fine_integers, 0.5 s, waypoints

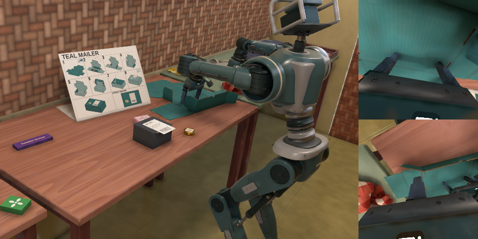R 405 -132 123, 9 10 -99, 0 100 10, 0. L 531 41 17, 17 0 -98, 1 100 0, 100. Base. Camera -651 1455 723, 60 -69 -41, -72 -69 10
40493,-13171,12253,60,30505,1481,0,53136,4051,1656,178,29675,-10,9992,0,0,0

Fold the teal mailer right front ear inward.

40731,-12918,12177,55,30527,1445,142,53174,5719,337,155,29773,115,10033,-3,12,2
